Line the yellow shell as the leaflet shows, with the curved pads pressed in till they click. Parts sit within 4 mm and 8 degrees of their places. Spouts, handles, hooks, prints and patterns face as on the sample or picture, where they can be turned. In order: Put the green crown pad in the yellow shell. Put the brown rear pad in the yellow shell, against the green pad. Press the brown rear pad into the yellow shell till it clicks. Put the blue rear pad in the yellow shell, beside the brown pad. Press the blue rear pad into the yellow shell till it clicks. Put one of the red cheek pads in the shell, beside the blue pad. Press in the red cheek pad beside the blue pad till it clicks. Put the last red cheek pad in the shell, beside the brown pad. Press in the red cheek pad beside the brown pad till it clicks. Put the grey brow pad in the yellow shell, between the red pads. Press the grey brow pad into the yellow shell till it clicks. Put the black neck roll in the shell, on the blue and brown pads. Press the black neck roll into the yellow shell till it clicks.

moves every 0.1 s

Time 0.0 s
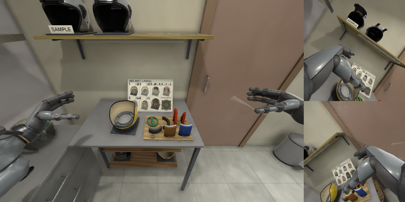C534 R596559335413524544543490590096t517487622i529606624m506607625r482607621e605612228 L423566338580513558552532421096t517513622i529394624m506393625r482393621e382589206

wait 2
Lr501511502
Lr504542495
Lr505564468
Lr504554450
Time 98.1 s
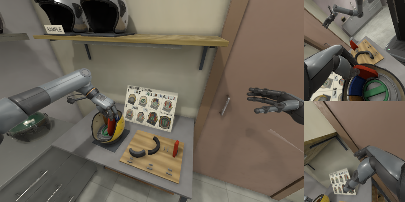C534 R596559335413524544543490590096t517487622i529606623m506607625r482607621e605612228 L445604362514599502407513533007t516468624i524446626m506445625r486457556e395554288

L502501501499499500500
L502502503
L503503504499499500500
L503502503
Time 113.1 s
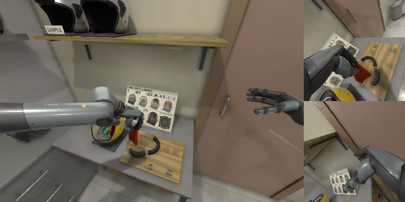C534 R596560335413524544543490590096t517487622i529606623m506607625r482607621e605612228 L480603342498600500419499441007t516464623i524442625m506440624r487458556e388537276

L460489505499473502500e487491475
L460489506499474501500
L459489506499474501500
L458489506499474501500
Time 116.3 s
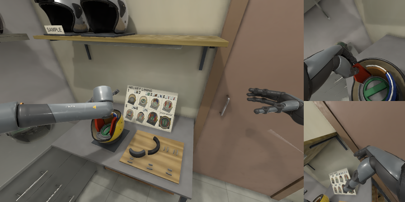C534 R596559335413524544543490590096t517487622i529606623m506607625r482607621e605612228 L422606373490598515590516459007t516464623i524442625m506440624r487458556e394543286

L497500502501502499500
L498503501501502499500
L499505500
L500505500500500500500
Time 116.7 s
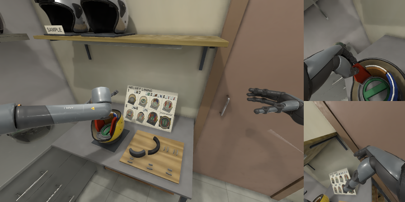C534 R596559335413524544543490590096t517487622i529606623m506607625r482607621e605612228 L422607374491598516589515457007t516464623i524442625m506440624r487458556e393543285

L500504500500498500500
L500503498500496500500
L500502497500495500500
L500502499499496501500
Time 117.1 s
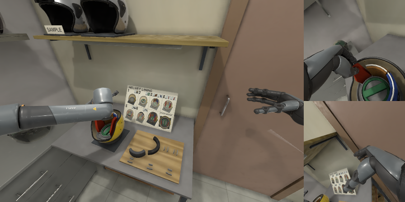C534 R596559335413524544543490590096t517487622i529606623m506607625r482607621e605612228 L422609373490598516591515462007t516464623i525442625m506440624r487458556e394544286

L501503502498498501500
L501503505496501501500
L502503507494503501500
L501502508494502501500
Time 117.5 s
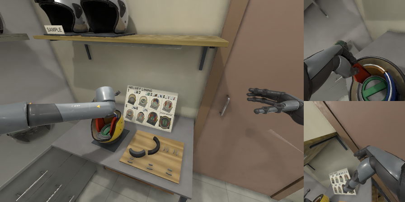C534 R596559335413524544543490590096t517487622i529606623m506607625r482607621e605612228 L422610375489599509591514460007t516464623i525442625m506440624r487458556e396545289

L501501507495501501500
L501500504497501500500
L501500501499501500500
hold
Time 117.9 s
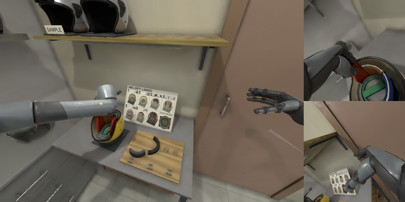C534 R596559335413524544543490590096t517487622i529606623m506607625r482607621e605612228 L422611377488599505590513459007t516464623i525442625m506440624r487458556e398545291

hold
hold
hold
L499500500
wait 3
Lt501492498i500505499m500503499
Lt500501500i500501500m500501500
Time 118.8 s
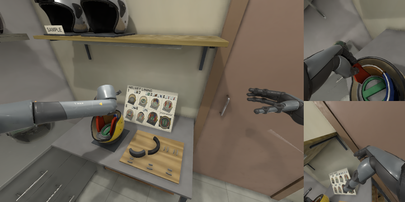C534 R596559335413524544543490590096t517487622i529606623m506607625r482607621e605612228 L422611377488599505590513459007t516464623i525441625m506440624r487458556e398546290

Li500499500m500499500
Lt500501500i500498500m500498500
Lt500501500i500497500m500497500
Lt500502500i500497500m500497500
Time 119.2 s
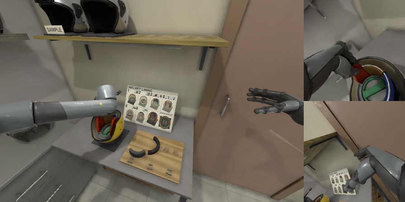C534 R596559335413524544543490590096t517487622i529606623m506607625r482607621e605612228 L422611377488599505590513458011t516467624i525439625m506439624r487458556e398546291

Lt500504500i500497500m500495500
Lt500503499m500495500
Lm500495500
Li500497500
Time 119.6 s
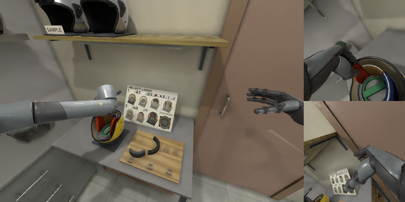C534 R596559335413524544543490590096t517487622i529606623m506607625r482607621e604612228 L422610377488599506590513458017t516470623i525438625m506435623r487458556e398545291

L499499500m500496501
L498497500
L498494501500499500500i500497500
L498492501m500499501
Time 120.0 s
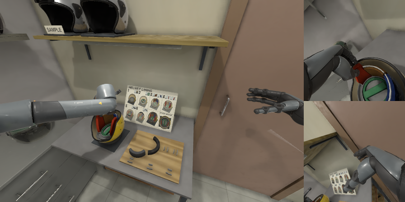C534 R596559335413524544543490590096t517487622i529606623m506607625r482607621e605612228 L422609377488599505590513459020t516470623i525436625m506432624r487458556e398545290

L499492500499498499500m500503500r500500501
L498494499498497499500t500500501i500501500m500505500r500501505
L498496500498498499500m500504500r500502506
L499498500499499499500r500502507
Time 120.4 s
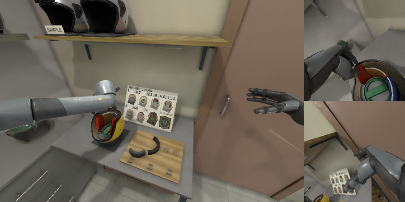C534 R596559335413524544543490590096t517487622i529606623m506607625r482607621e605612228 L421606377489599503592511462019t516470624i525435625m506436624r487459560e398544291

Lr500501505
Lr500500504
hold
Lt501494500i499505500m500505500
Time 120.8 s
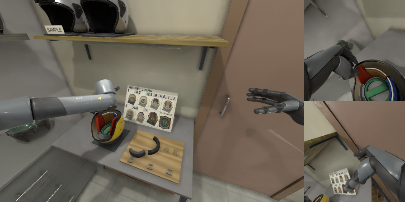C534 R596559335413524544543490590096t517487622i529606623m506607625r482607621e605612228 L421606377489599503592511462018t516470624i525436625m506436624r487460566e399544290

L500500501r500500501
Lt501494500i499506500
Lt500494500i499506500m500505500
L500501500t500495500i499506500m500505500
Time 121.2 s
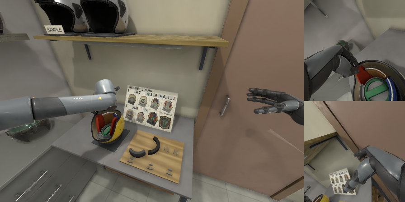C534 R596559335413524544543490590096t517487622i529606623m506607625r482607621e605612228 L421606377489599503592511462006t517464624i524442625m506441624r487460567e399544291

L500503500t500495500i499506500m500505500e501497500
L499505499t500496500i500505500m500505500
L499506499t500496499i500503499m500502500
L499508498t500493498i500504498m500502499r500500499
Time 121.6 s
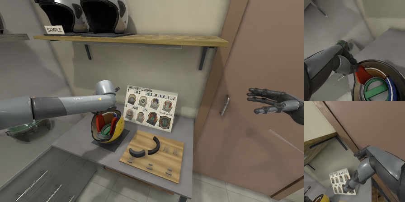C534 R596559335413524544543490590096t517487622i529606623m506607625r482607621e604612229 L421607377489599503592511462000t517459624i524447625m506446625r487460567e399543291

L499510499t500493497r500500498
L498512499
L498514499r500500498
L498516498
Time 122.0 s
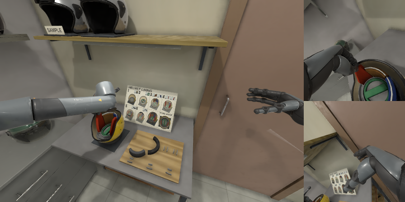C534 R596559335413524544543490590096t517487622i529606623m506607625r482607621e604612229 L421608377489599504592512462000t517458623i524446625m506445625r487460565e398544291

L498517498
L498520498
L497522498
L497524498
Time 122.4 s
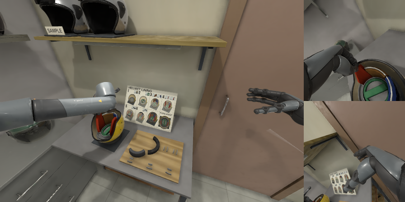C534 R596559335413523544543490590096t517487622i529606623m506607625r482607621e604613229 L421608378489599505592512462000t517458623i524446625m506444624r487460564e398545292

L497527498
L497529498
L498504504499500500500
hold
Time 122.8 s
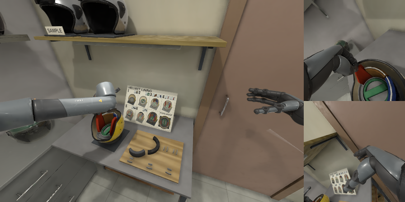C534 R596559335413524544543490590096t517487622i529606623m506607625r482607621e604612229 L421607378488599506592513462000t516458623i524447625m506446624r487460564e398544291

hold
Lm500502499
hold
hold
L497505500498500499500
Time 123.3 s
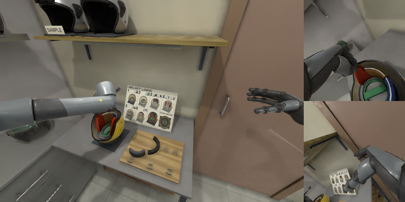C534 R596559335413524544543490590096t517487622i529606623m506607625r482607621e604612229 L421607378489599506592513462000t515458623i524448624m506446624r487460564e399544291

L496504499497500498500
L496502499
L497499499
Li500503499
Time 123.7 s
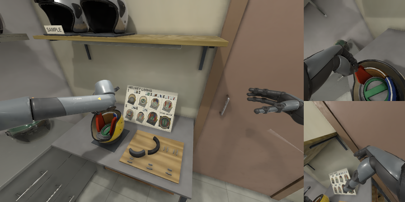C534 R596559335413524544543490590096t517487622i529606623m506607625r482607621e604612228 L421607377490599503592510462000t516458623i524448624m506447624r487460564e398544290

R499500500 Lr500499499
hold
hold
L499499500t502497499i500500499m500499500
L500496498t501507501i501492501m500491501r500501502
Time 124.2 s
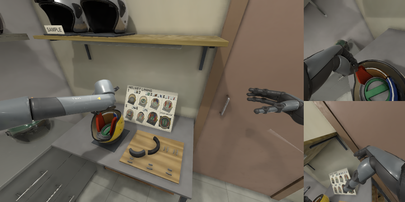C534 R596559335413524544543490590096t517487622i529606623m506607625r482607621e605612228 L420606377490599503592510462000t516458623i524447624m506446624r487459563e398544290

L503493495500501500500t501518501i501484501m500483501r500501503
L507491490500503500500t501522501i502482501m500481501r500501503
L512491483499505499500t500517500i501485500m500487500r500500502
L517493476499506499500
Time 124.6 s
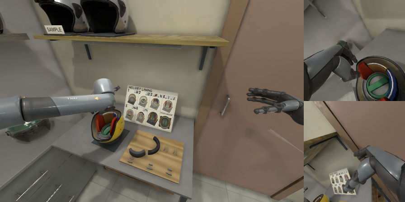C534 R596559335413524544543490590096t517487622i529606623m506607625r482607621e605612228 L424603371491600503590509457034t517478624i526428625m506427625r487460566e396542288

L522499471498508499500e491492489
L526504468497509498500e492493490
L528508467497510498500
L529511468497511498500
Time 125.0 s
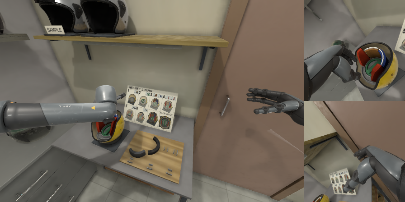C534 R596560335413524544543490590096t517487622i529606623m506607625r482607621e604612228 L436605357494600501583506444037t517480623i526426625m506427625r487460567e392540283

L530512469497512498500
L531513471497512498500
L531515474497512498500
L531518478497513499500e504504506
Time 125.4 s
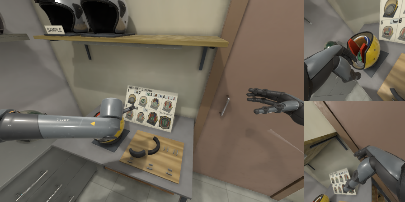C534 R596560335413524544543490590096t517487622i529606623m506607625r482607621e604612228 L449611344496600498571501430037t517480624i526426625m506427625r487460567e391542283

L531521484498515499500e506504508
L531523489498517499500
L530525492498519499500
L529526495498521498500
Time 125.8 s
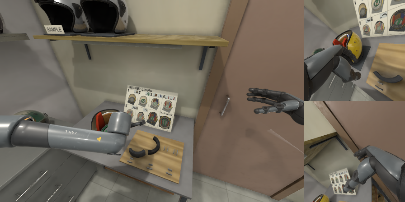C534 R596559335413524544543490590096t517487622i529606623m506607625r482607621e605612228 L463621339496600496550498413037t517480624i526426625m506427625r487460567e394545287

L527526495499522498500
L526525495500524499500
L524524494501526498500
L521521494502526498500e498508499
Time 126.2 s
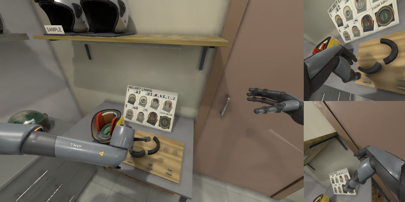C534 R596559335413524544543490590096t517487622i529606623m506607625r482607621e605612228 L474632337497600497515497401037t517480624i526426625m506427625r487460567e396551289

L517517493502523498500
L514514494501520498500
L509510496501514498500
L505505498501508498500
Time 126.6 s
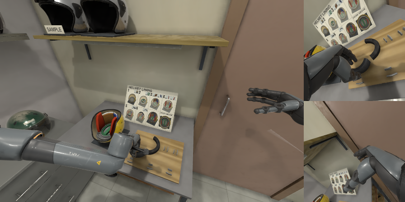C534 R596559335413524544543490590096t517487622i529606623m506607625r482607621e605612228 L480637335499600499489499401037t517480624i526426625m506427625r487460567e395554288

L501502499500504499500
L500501500
hold
hold
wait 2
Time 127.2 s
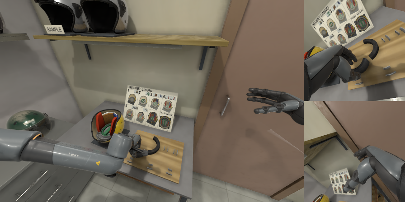C534 R596559335413524544543490590096t517487622i529606623m506607625r482607621e605612228 L480637335499600499486499401037t517480624i526426625m506427625r487460567e395554288

L500503500t500496500i500504500m500503500
L501506500501499500500t500494500i499506500m500505500
L501509500i499506500m500505500
L501512501500499499500t500495500i499506500m500505500
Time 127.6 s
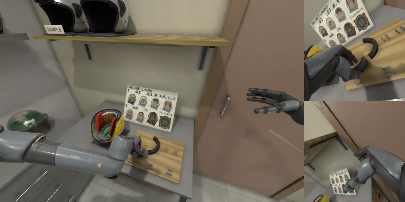C534 R596559335413524544543490590096t517487622i529606623m506607625r482607621e605612228 L480640335499600500487500401028t517475624i526431625m506431625r487460567e395556289

L500511501500499499500t500496500i499506500m500505500
L500507500t500496500i499506500m500505500
L500503500t500496500i499507500m500505500
Lt500496500i499507500m500505500
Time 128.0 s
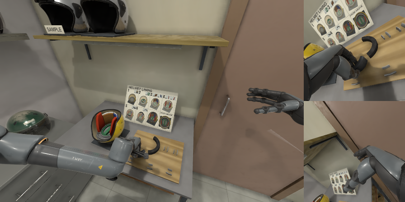C534 R596559335413524544543490590096t517487622i529606623m506607625r482607621e605612228 L480643335500600500488500401016t517470624i525439625m506437625r487460567e396559289

Lt500496500i499507499m500505500
Lt500496500i499507499m500505500
Lt500499500i500503499m500501500
Lt501490497i500505498m500503498r500500499
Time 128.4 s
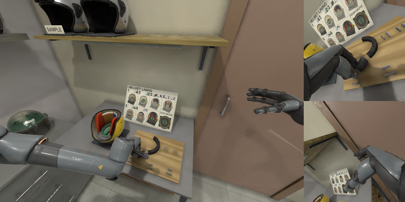C534 R596559335413524544543490590096t517487622i529606623m506607625r482607621e605612228 L480643335500600500488500401012t516470624i524443625m506440625r487460567e396559289

Lt502481493i499509496m500507496r500500497
L499498499t503475490i499512495m500510494
L499495499500499500500t503477491i499513495m500510495r500500497
L496490500499500500500i499514495r500500497e497488499
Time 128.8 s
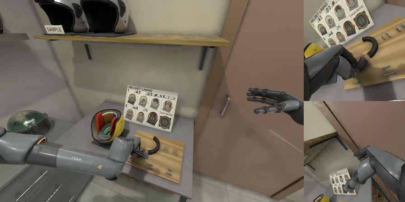C534 R596559335413524544543490590096t517487622i529606623m506607625r482607621e605612228 L480642334500600500489500401009t516467623i524443625m506441624r487460563e395558289

L493487502497501500500t503478492m500510496r500500497
L487484504495502500500r500500497
L482482505493503500500
L477480505493503499500r500500497
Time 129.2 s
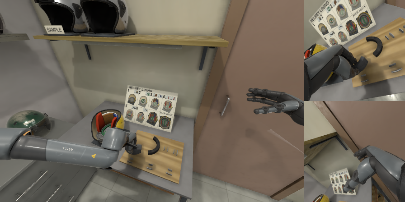C534 R596560335413524544543490590096t517487622i529606623m506607625r482607621e604612228 L475636336500600493486493401009t516467623i524443625m506441624r487460560e392550285

L477481503494503499500
L481485502495502500500
L486490502497502500500r500499499
L493495501498501500500
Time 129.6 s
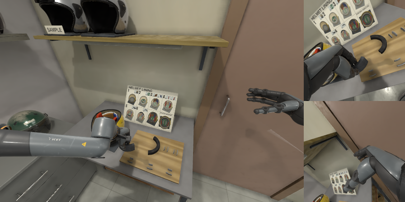C534 R596560335413524544543490590096t517487622i529606623m506607625r482607621e605612228 L466630337501599485482486403009t516467623i524443625m506441624r487460558e387544278

hold
Lr500499499
hold
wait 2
L496496501500501500500
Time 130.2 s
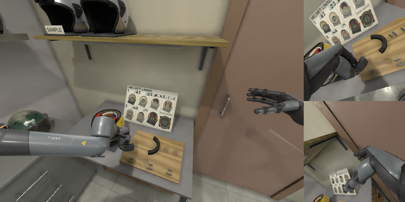C534 R596560335413524544543490590096t517487622i529606623m506607625r482607621e605612228 L466629337500599485482485403009t516467623i524443625m506441624r487458557e387543278

L491492501499502500500
L483486501498503500500
L476481501497504500500
L469476503497504500500
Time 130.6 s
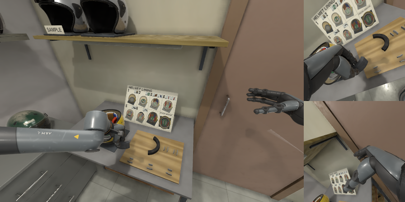C534 R596560335413524544543490590096t517487622i529606623m506607625r482607621e605612228 L459624337500598482478482404009t516467623i524443625m506441624r487458557e384539272

L465475504498505499500
L463478508500507499500
L461483513502509499500
L461489518503510498500e496494484
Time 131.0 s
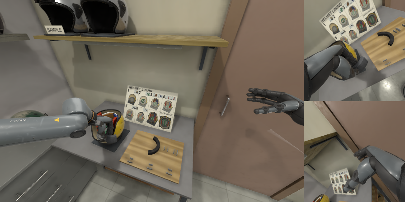C534 R596560335413524544543490590096t517487622i529606623m506607625r482607621e605612228 L445615340499598481470482406009t516467623i524443625m506441624r487458557e380535260

L463495522504510498500
L467502524507506497500
L472510522509502496500
L480516517510498495500
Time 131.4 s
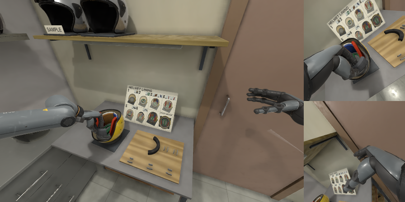C534 R596559335413524544543490590096t517487622i529606623m506607625r482607621e605612228 L429615351503600491459493409009t516467623i524443625m506441624r487458557e379535258

L488519512509495496500
L496517505507496497500
L503514500505499498500
L503510498
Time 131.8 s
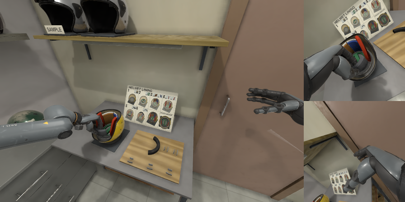C534 R596559335413524544543490590096t517487622i529606623m506607625r482607621e605612228 L427622355509600502463505407009t516467623i524443625m506441624r487458557e378539257

L501507499
L500505500
L500504500
hold
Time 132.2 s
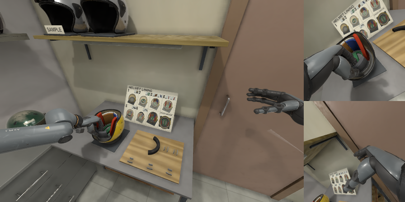C534 R596559335413524544543490590096t517487622i529606623m506607625r482607621e605612228 L427625354509600502463506407009t516467623i524443625m506441624r487458557e378540258

L500501500
L500501500
hold
hold
hold
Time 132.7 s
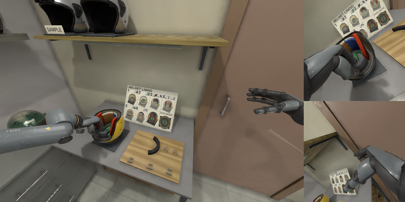C534 R596559335413524544543490590096t517487622i529606623m506607625r482607621e605612228 L427625355509600502463506407009t516467623i524443625m506441624r487458557e377540258

hold
hold
L501500499
hold
hold
L500499500
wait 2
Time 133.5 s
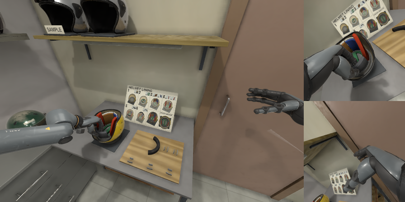C534 R596559335413524544543490590096t517487622i529606623m506607625r482607621e605612228 L427625354509600502463506407009t516467623i524443625m506441624r487458557e377540258

L501501502499498499500
L502502503499496499500
L503503504498496500500
L502503503498496500500
